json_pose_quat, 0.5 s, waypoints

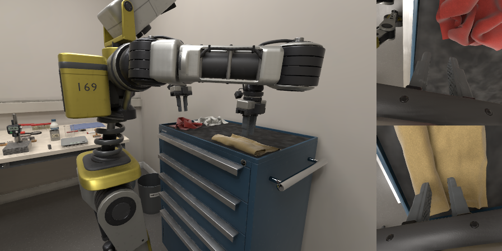R 438 -209 456, 0 7 -100, 100 1 0, 25. L 398 186 508, 0 -17 -99, 100 1 0, 26. Base. Camera -117 -626 614, 55 81 -20, 83 -56 0
{"right": {"position": [0.438, -0.209, 0.456], "rotation": [0.025, -0.703, -0.711, -0.024], "gripper": 0.025}, "left": {"position": [0.398, 0.186, 0.508], "rotation": [0.060, 0.701, 0.708, -0.062], "gripper": 0.026}, "base": [0.000, 0.000, 0.000]}

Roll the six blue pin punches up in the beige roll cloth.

{"right": {"position": [0.496, -0.278, 0.447], "rotation": [0.061, -0.700, -0.709, -0.060]}, "left": {"position": [0.470, 0.011, 0.482], "rotation": [0.063, 0.701, 0.708, -0.060]}, "base": [0.000, 0.000, 0.001]}
